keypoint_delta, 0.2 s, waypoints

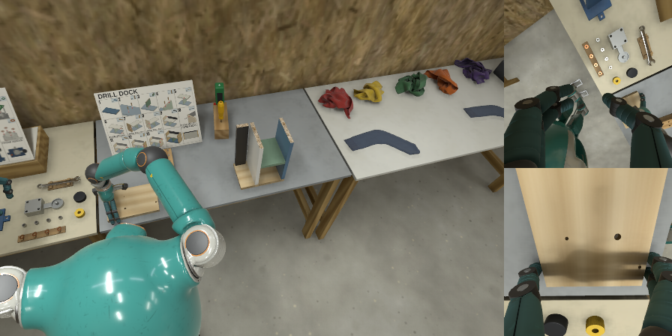R -498 1222 669, -1 100 3, 30 3 -95, 126, tips 0 -77 145, 12 86 139, -12 86 139. L -719 929 499, 0 100 0, 26 0 97, 42, tips 0 30 146, 12 -29 147, -12 -29 147. Base. Camera 1235, 5 81 58, 100 -7 0

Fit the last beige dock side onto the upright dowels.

R500500500521502435479498565t500553504i500458511m500457511 L500500500499500496501500504t500500500i500500500m500500500 B500500500
